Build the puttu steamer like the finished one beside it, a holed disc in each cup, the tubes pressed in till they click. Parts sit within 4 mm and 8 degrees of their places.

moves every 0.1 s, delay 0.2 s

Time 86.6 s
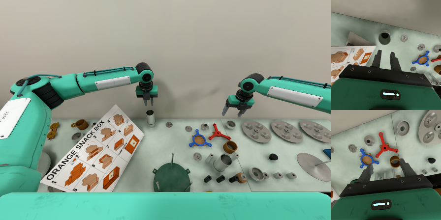C547 R597631360500600499599500490080e647557283 L477625373499600508600500502026e396566327 E500547

R529532518e494512512 L537536507503500500500
R528533518 L535539506504500499500
R526534517 L531542506504500499500
R522536514 L525544505503500500500
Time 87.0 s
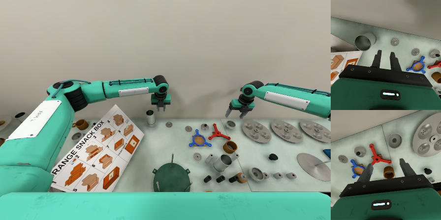C547 R610644367500600499599500490080e646560286 L492640376499599512600501502026e408572331 E500547

R514537508 L515545503503500500500
R506534503e490514513 L506544501e515523496
R500524500 L500533499e510516497
R498514499 L498519499
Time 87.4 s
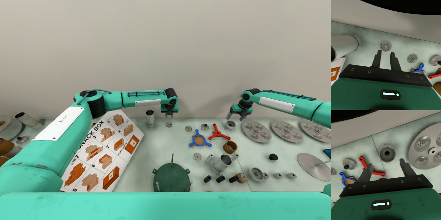C547 R620663374500600499600500490080e641569292 L503662379499599517600501502026e422586331 E500547

R499506498 L499508499
R500501499
L499499499
hold
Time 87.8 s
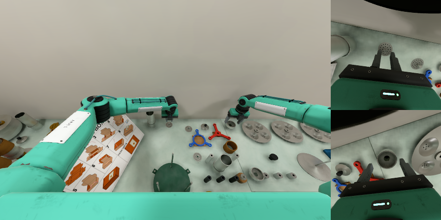C547 R620669374500600500600500490080e640570293 L504670379499599517600500502026e424589330 E500547

hold
hold
hold
hold
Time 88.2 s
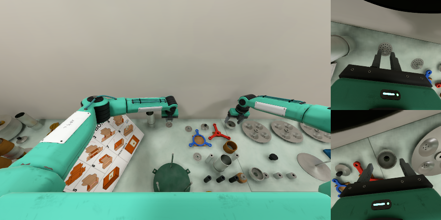C547 R620669374500600500599500490080e640571293 L503670379499599517600500502026e424589330 E500547

L498499499
L497499499
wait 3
R500502499 L499503499
R501507500 L499508500
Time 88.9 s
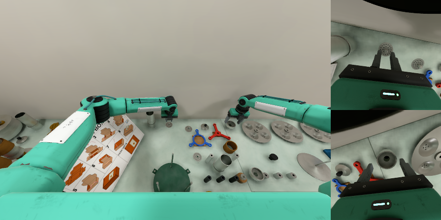C547 R620669374500600500599500490080e640571293 L503670379499599517600500502026e423589330 E500547

R501513500 L499514500
R500517500 L498517501
R499515499 L498515500
R499509499 L499510499
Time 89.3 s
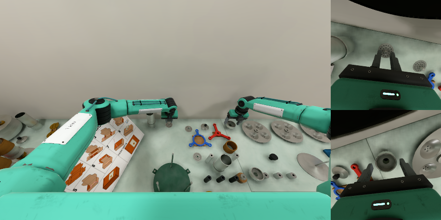C547 R621675374500600500599500490080e639574295 L503676380499599517600500502026e425592329 E500547

R499503499 L499504499
L499500499
hold
hold
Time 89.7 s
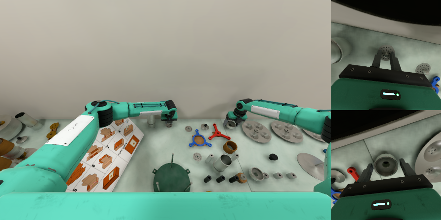C547 R621678374500600500599500490080e638575295 L503679380499599517600500502026e425594329 E500547

R500499499500500500460 L499499499500500499474
R500499499500500500460
R499498499500500500460
R499498499500500500460
R499498499500500500490
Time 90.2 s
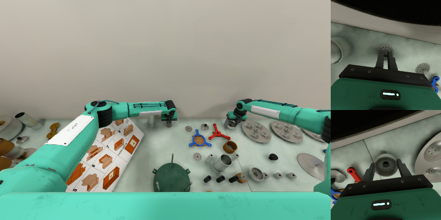C547 R621678374500600500599500490064e638575295 L503679380500599517600500502012e425594329 E500547

R499498499500500500490
R499494499500500500490 L499496499
R499488499 L499491499
R499476499e503489498 L499481499
R499463499e506482495 L499470499e497483505
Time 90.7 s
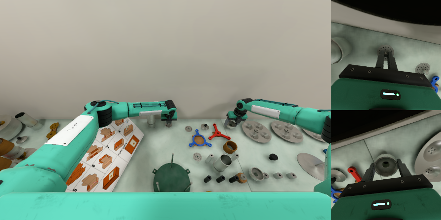C547 R621676374500600500600500490064e638574295 L503678380500599517600500502012e424593329 E500547

R498453498e507480493 L499461499e495478506
R498449498e507481492 L499455499e496478506
R490451496e506483493 L498453498e494477505
R477457491500499500500e505484494 L494453498
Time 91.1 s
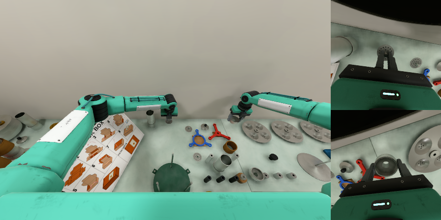C547 R621660374500600500599500490064e641568292 L503664380500598517600499502012e422587331 E500547

R465463488 L489454497
R459467485500499500500 L483456496
R456470484500499500500 L477459494500501501500
R455473483499499500500 L472462493e475479496
